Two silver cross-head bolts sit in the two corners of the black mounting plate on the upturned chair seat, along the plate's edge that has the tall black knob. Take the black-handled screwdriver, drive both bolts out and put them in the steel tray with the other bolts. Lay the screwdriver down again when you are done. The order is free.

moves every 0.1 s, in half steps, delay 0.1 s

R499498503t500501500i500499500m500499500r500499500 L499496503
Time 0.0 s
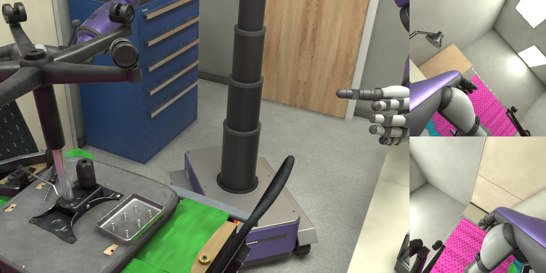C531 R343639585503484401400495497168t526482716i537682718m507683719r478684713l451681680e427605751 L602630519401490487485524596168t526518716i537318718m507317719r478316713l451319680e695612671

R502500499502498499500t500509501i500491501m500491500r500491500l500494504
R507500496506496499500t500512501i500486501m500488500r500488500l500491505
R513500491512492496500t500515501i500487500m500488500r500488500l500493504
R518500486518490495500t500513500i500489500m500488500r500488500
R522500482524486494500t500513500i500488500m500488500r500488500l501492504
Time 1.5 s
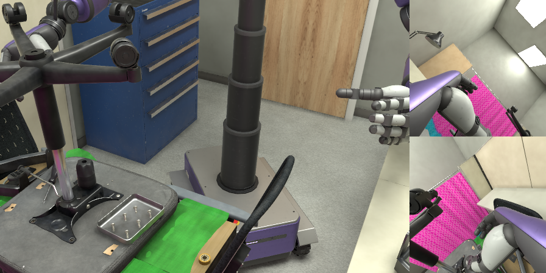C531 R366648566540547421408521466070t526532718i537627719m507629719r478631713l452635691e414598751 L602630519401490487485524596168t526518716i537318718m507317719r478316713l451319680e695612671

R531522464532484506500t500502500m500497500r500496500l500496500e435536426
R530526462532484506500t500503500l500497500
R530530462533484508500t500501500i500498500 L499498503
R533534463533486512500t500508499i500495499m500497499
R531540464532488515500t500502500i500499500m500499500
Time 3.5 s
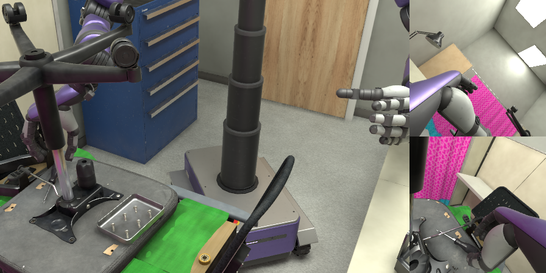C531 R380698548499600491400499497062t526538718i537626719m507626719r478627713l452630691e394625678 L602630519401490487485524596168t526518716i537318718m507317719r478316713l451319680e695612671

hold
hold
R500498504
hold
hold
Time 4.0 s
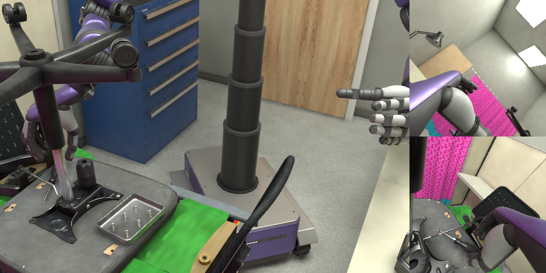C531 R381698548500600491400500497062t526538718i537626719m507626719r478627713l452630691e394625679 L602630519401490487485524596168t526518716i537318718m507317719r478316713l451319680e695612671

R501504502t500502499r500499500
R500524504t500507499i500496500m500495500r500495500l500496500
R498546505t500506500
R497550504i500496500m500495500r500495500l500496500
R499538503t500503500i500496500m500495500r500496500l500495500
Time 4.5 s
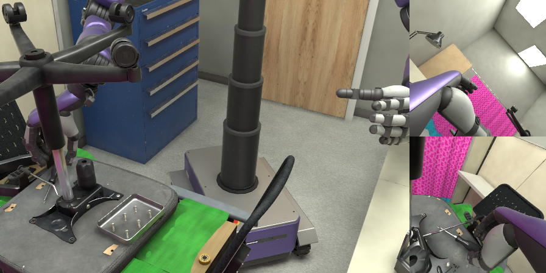C531 R380706548499600492400499497052t527544718i537622719m507621719r478621713l452625691e396626679 L602630519401490487485524596168t526518716i537318718m507317719r478316713l451319680e695612671

R504530503t500500499i501500500m500500501
R504534503t500507498i500497499m500499499e508508485
R504536503t501515497i500493499m500497499
R504538503t502523495i499488498m500493498
R504536503t502521495i499489498r500497500l499495500
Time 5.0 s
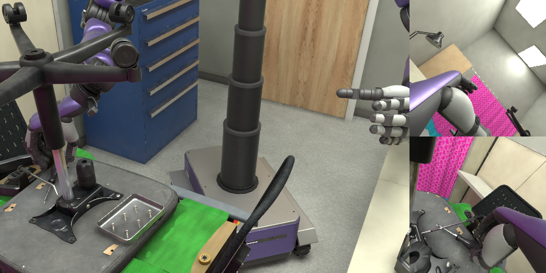C531 R380707549495600497400494497030t528559715i537613718m507616718r478619713l453624691e396627674 L602630519401490487485524596168t526518716i537318718m507317719r478316713l451319680e695612671

Rt499487503i500504501m500501501r499500500l499498500
Rt498480505i501507502m500503502r500501500l499497500
Rt498478505i501508502l499499501
R505534504t499493501i500503501m500501500l499497501
Rt500501500
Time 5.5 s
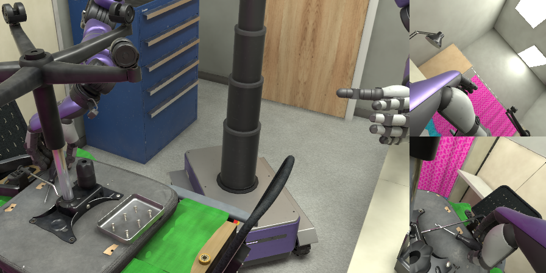C531 R379707549494600498400494497050t526542719i537619720m507618720r478619713l452624690e396627674 L602630519401490487485524596168t526518716i537318718m507317719r478316713l451319680e695612671

Ri500499499l499497502
Ri500499500l499496502
hold
Rl498496501
hold
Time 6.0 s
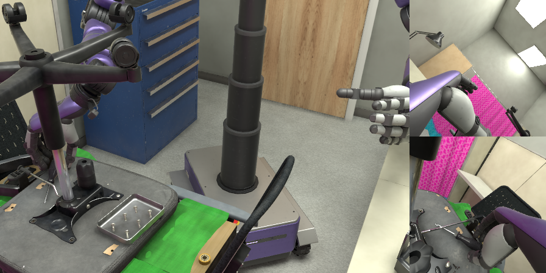C531 R379707549494600499400494497046t526545718i537618720m507618719r478619713l452623692e396627673 L602630519401490487485524596168t526518716i537318718m507317719r478316713l451319680e695612671

Rl498496500
hold
Rl499496500
hold
hold
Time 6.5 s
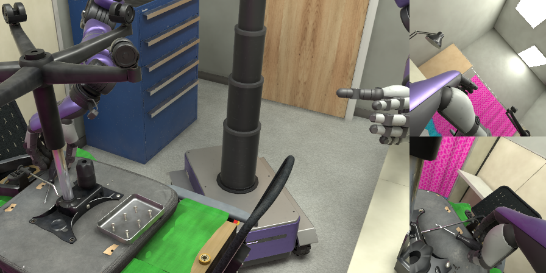C531 R379707548494600499400494496046t526545718i537618720m507618719r478619713l452622691e395627673 L602630519401490487485524596168t526518716i537318718m507317719r478316713l451319680e695612671

R507518505l499496500
R507502505
R506490503
R497466504l500502500
R498468505l501503500
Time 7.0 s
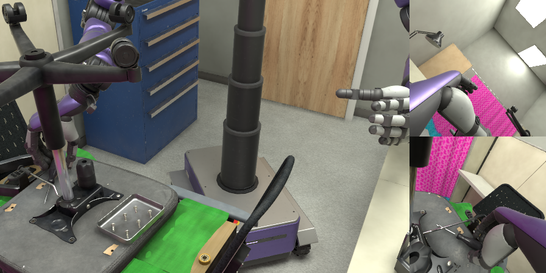C531 R380704548499600493400499497046t526546718i537618720m507618719r478619713l451619691e395627678 L602630519401490488485524596168t526518716i537318718m507317719r478316713l451319680e695612671

Rl501503500
hold
hold
R499500498500508500500e510510459
R495500494500516500500
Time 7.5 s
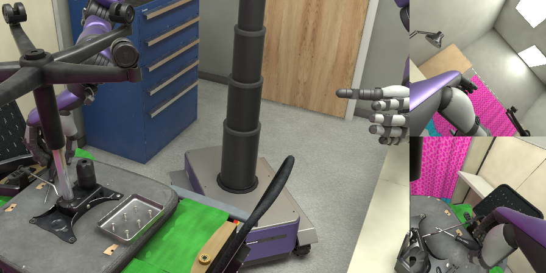C531 R380703548500600491400500499046t526546718i537618720m507618719r478619713l452622691e396627679 L602630519401490487485524596168t526518716i537318718m507317719r478316713l451319680e695612671

R492506488500518500500
R492514488500516500500
R495520496500510500500
R498522501
R499522503
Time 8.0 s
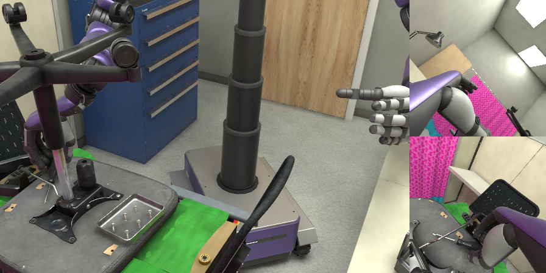C531 R379707546499600492401500511046t526546718i537618720m507618719r478619713l452622691e401630673 L602630519401490487485524596168t526518716i537318718m507317719r478316713l451319680e695612671

R499518503
R501510502
hold
Rl499501500
Rl500501500
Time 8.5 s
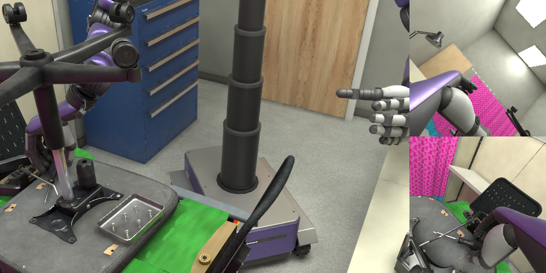C531 R379709546499600491401500511046t526546718i537618720m507618719r478619713l452621691e401630673 L602630519401490487485524596168t526518716i537318718m507317719r478316713l451319680e695612671

R499502503
R499506503l500501500
R499508503
R499510503
R499512503
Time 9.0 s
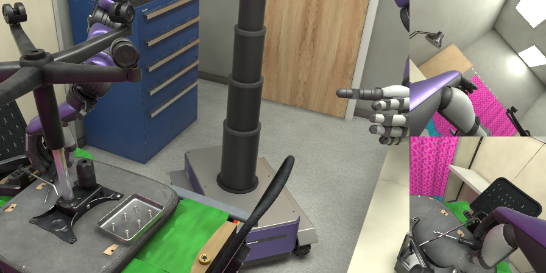C531 R379710546498600492401499511046t526546718i537618720m507618719r478619713l453621691e402631672 L602630519401490487485524596168t526518716i537318718m507317719r478316713l451319680e695612671

R497512504l499502500
hold
Rt500501499m500500501l498502500
Rl498503500
Rt500506500i500495500m500498501r500497500l499498500
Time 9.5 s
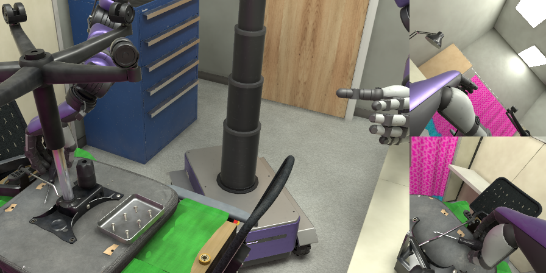C531 R378710546499600492401499511045t526546717i537618720m507617718r478619713l451622691e402631672 L602630519401490487485524596168t526518716i537318718m507317719r478316713l451319680e695612671

R500506504t500504500i500494500m500496501r500495500l500495500
R502500504t500505500i500493499r500495500e499500480
R505500504499496498500t500505500i500493500m500496501r500495500l500495500
R505500504499494498500i500494500m500495500r500495500l500495500
R503500505499494498500t500504500i500495500m500495500r500495500l500495500
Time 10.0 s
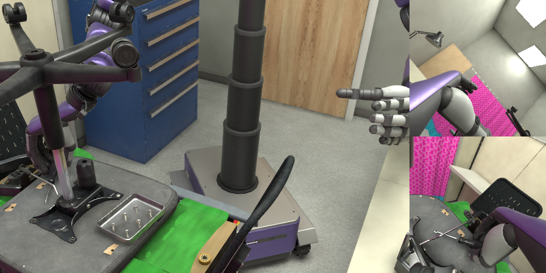C531 R379710546499600492400500508032t526552718i537608720m507612720r478612713l451615691e400630673 L602630519401490487485524596168t526518716i537318718m507317719r478316713l451319680e695612671

Rt500499500m500500499r500495500l500495500
Rt501511497i500495498m500498499r500494500l500494500
Rt502522494i499490497m500496498
Rt503532490i499485495m500493498
Rt502529491i499484495m500493498r500496498
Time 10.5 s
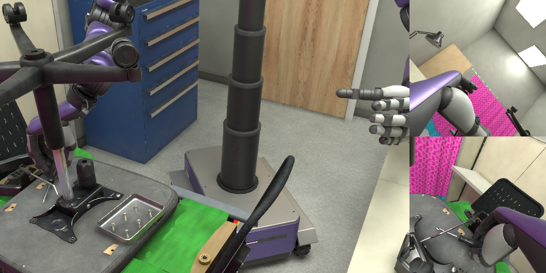C531 R379710546499600492400500507027t527555717i536607720m507611719r478606713l452608691e400629674 L602630519401490487485524596168t526518716i537318718m507317719r478316713l451319680e695612671

Ri499482494m500492497r500495498l500499500
hold
Rt501528491r501497499
hold
hold
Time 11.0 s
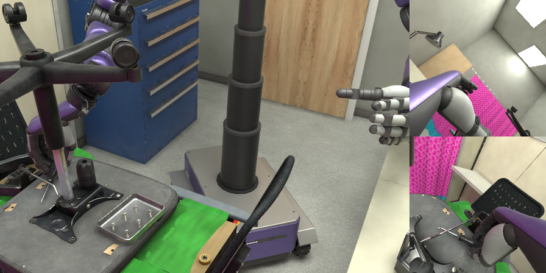C531 R379710546500600492400500507027t527556717i536607720m507610719r478604712l452607691e400629674 L602630519401490487485524596168t526518716i537318718m507317719r478316713l451319680e695612671

hold
hold
hold
hold
hold
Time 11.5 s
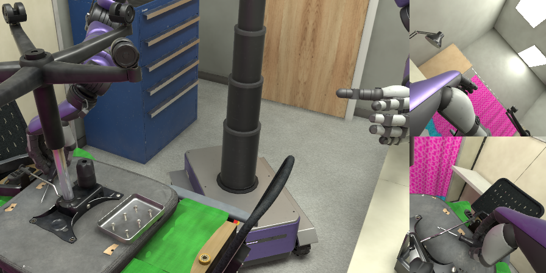C531 R379710546500600491400500507027t527556717i536607720m507610719r478604712l452607691e400629674 L602630519401490487485524596168t526518716i537318718m507317719r478316713l451319680e695612671

hold
Rt500528491i500482494m501493498
hold
hold
hold
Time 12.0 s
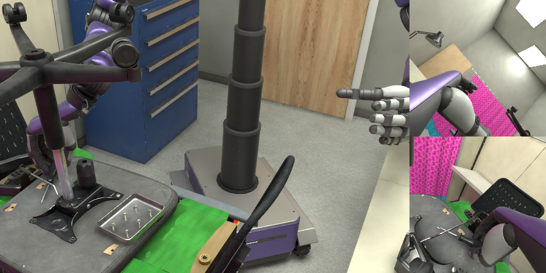C531 R379710546500600492400500507027t528555717i537607720m507610719r478605713l452607691e400629674 L602630519401490487485524596168t526518716i537318718m507317719r478316713l451319680e695612671

hold
hold
hold
hold
hold
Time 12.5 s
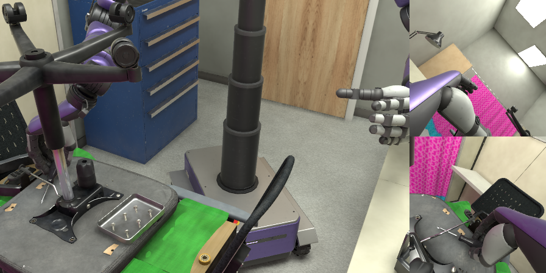C531 R379710546499600492400500507027t528555717i537607720m507610719r478605713l452607691e400629674 L602630519401490487485524596168t526518716i537318718m507317719r478316713l451319680e695612671

hold
Rt499528491
hold
hold
hold
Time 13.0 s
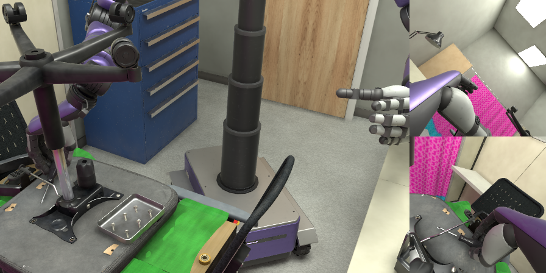C531 R379710546499600492400500507027t527555717i537607720m507610719r478605713l452607691e400629674 L602630519401490487485524596168t526518716i537318718m507317719r478316713l451319680e695612671

hold
hold
hold
hold
hold
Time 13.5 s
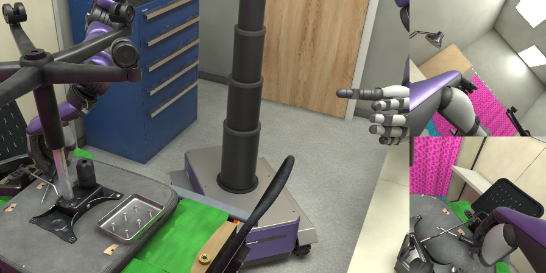C531 R379710546499600492400500507027t527555717i537607720m507610719r478605713l452607691e400629674 L602630519401490487485524596168t526518716i537318718m507317719r478316713l451319680e695612671

hold
hold
Rt498528491
hold
hold
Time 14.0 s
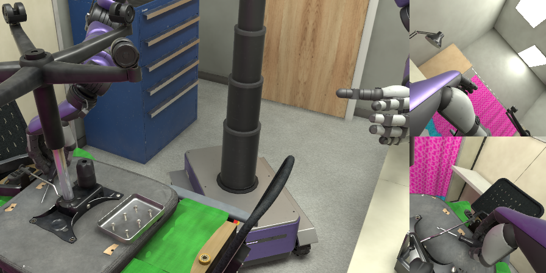C531 R379710546499600492400500507027t527555717i537607720m507610719r478605713l452607691e400629674 L602630519401490487485524596168t526518716i537318718m507317719r478316713l451319680e695612671

hold
hold
hold
hold
hold
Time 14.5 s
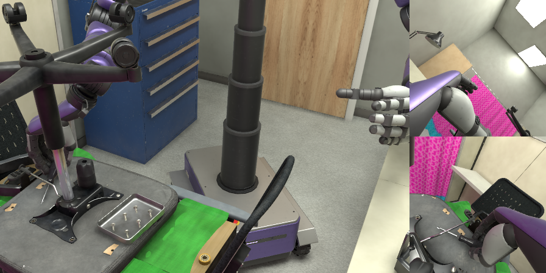C531 R379710546499600492400500507027t527555717i537607720m507610719r478605713l452607691e400629674 L602630519401490487485524596168t526518716i537318718m507317719r478316713l451319680e695612671

hold
hold
hold
R499494507
R499490516
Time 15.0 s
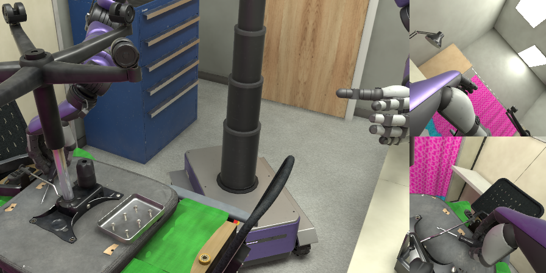C531 R379710547499600492400500507027t527555717i537606720m507610719r478605713l452607691e400629675 L602630519401490487485524596168t526518716i537318718m507317719r478316713l451319680e695612671

R499490528
R500490538
R499488550
R499484555e497494524
R499474550e492494520
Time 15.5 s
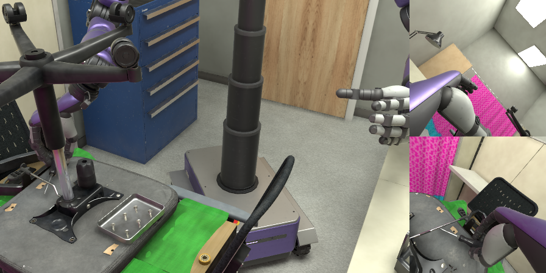C531 R379706557500600491400500507027t527555717i537606720m507610719r478605713l452607691e398627685 L602630519401490488485524596168t526518716i537318718m507317719r478316713l451319680e695612671

R501462540501500502500t497528491r500496499e492494506
R513456525506492512500e487496484
R526456511510482524500e482496460
R534460505513478529500e479500446
R531462504515478528500e480500440
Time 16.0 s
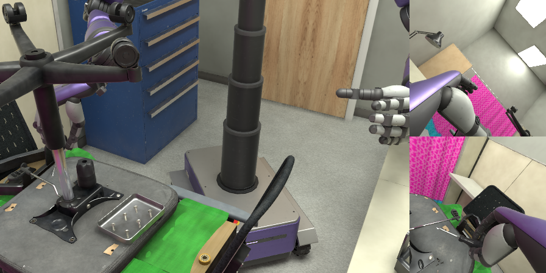C531 R383695563485599495401484496027t527555717i537606719m507610719r478605713l452607691e393623688 L602630519401490487485524596168t526518716i537318718m507317719r478316713l451319680e695612671

R530464502516478526500e482500439
R530464501516478526500e503510449
R530466501515480524500e534526465
R530466501515480524500e553536480
R530468501514478527500e558536486
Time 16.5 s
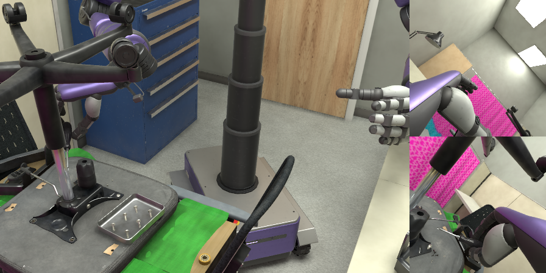C531 R389685564459591503412461473027t527555717i537606719m507610719r478605713l452607691e395625684 L602630519401490487485524596168t526518716i537318718m507317719r478316713l451319680e695612671

R530470501514478527500m500493498r501495498e558534490
R527472500514480527500e561532496
R526474498514478527500e561530500
R526476498514478527500e561528505
R525476496514478527500e561526509
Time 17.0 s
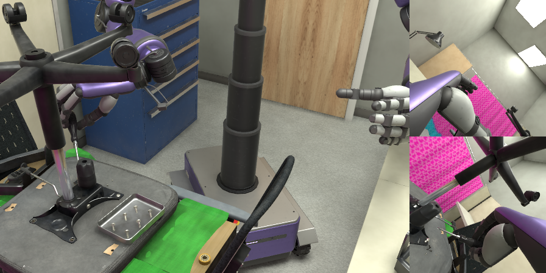C531 R395677564436577505432447450027t527555717i537606719m507610719r478605713l452607691e408631688 L602630519401490487485524596168t526518716i537318718m507317719r478316713l451319680e695612671

R524476494516478526500e560522512
R522478495516478526500e553518511
R521482493516478526500e524510499
R519484493516476526500
R516486487517476525500
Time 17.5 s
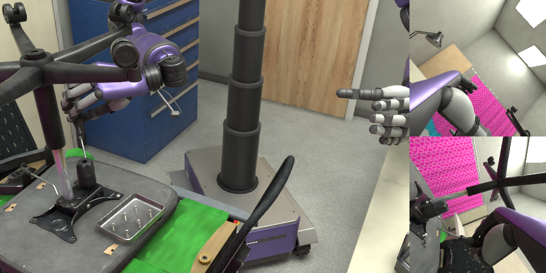C531 R400670561418558502458443430027t527555717i537606719m507610719r478605713l452607691e415633693 L602630519401490487485524596168t526518716i537318718m507317719r478316713l451319680e695612671

R513486486516478523500
R513488486518478522500
R512490485520476521500
R509492482520476521500
R506494481520478521500
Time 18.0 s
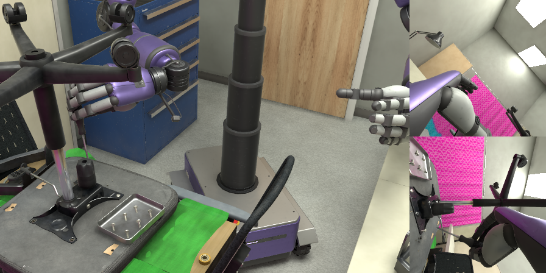C531 R403666556408538493486451414027t527555717i537606719m507610719r478605713l452607691e405629691 L602630519401490487485524596168t526518716i537318718m507317719r478316713l451319680e695612671

R507496478522476520500
R505498475524476519500
R502502474523474518500e451480462
R499504471522474516500
R497506468521472514500
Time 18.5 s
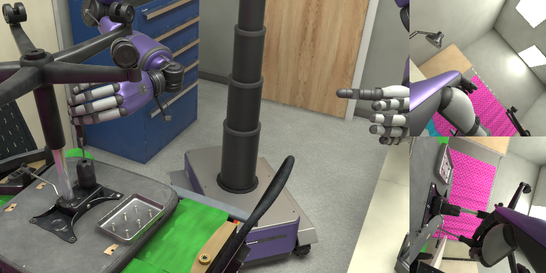C531 R404665548405523479514470406027t527555717i537606719m507610719r478605713l452607691e391623687 L602630519401490487485524596168t526518716i537318718m507317719r478316713l451319680e695612671

R493508465521472514500
R491514462523472513500
R489516461521474510500
R492508475513482504500
hold
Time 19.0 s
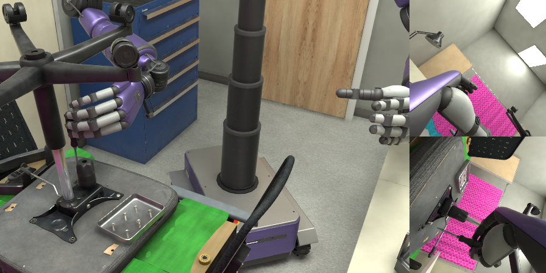C531 R403668538409517462537491407027t527555717i537606719m507610719r478605713l452607691e377613682 L602630518401490487485524596168t526518716i537318718m507317719r478316713l451319680e695612671

R499498503
hold
hold
hold
R498496501
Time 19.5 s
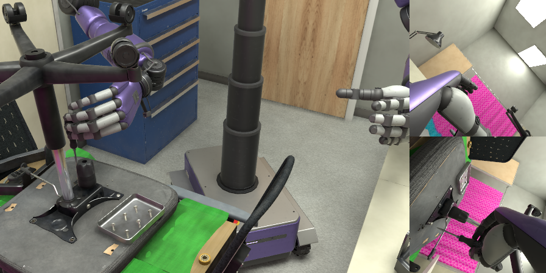C531 R403668538410518461538491408027t527555717i537606719m507610719r478605713l452607691e376612682 L602630518401490487485524596168t526518716i537318718m507317719r478316713l451319680e695612671

R498496501
hold
hold
hold
R499514503497500499500
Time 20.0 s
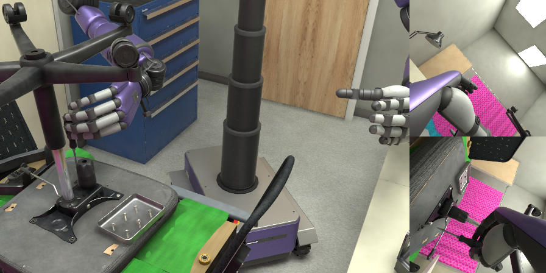C531 R403668538410518461538491408027t527555717i537606719m507610719r478605713l452607691e376612682 L602630519401490487485524596168t526518716i537318718m507317719r478316713l451319680e695612671

R500530500
R500528500e522520477
R499514503t497527491i499482494m501494498e515514477
R499504503499500498500
hold
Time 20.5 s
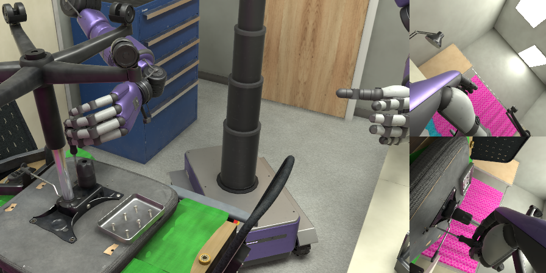C531 R403673537410517461537489408027t527555717i537606719m508610719r478605713l452607691e378614681 L602630519401490487485524596168t526518716i537318718m507317719r478316713l451319680e695612671

hold
R499500503
hold
hold
R500498504
hold
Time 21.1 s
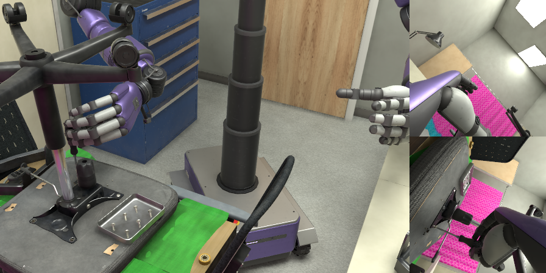C531 R403673537410518461537489408027t527555717i537606719m508610719r478605713l452607691e378614681 L602630519401490487485524596168t526518716i537318718m507317719r478316713l451319680e695612671

R502498504
hold
hold
hold
R497494504
R499490503
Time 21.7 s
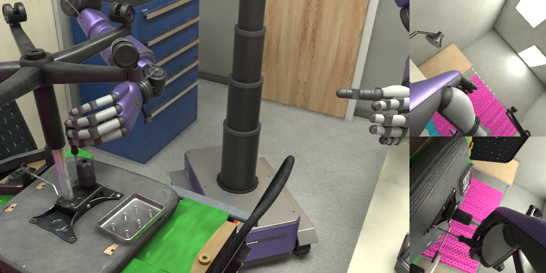C531 R403673538410518461537489408027t527555717i537606719m508610719r478605713l452607691e378614681 L602630519401490487485524596168t526518716i537318718m507317719r478316713l451319680e695612671

R498490501
R497496499
R497504499
R499508503
hold
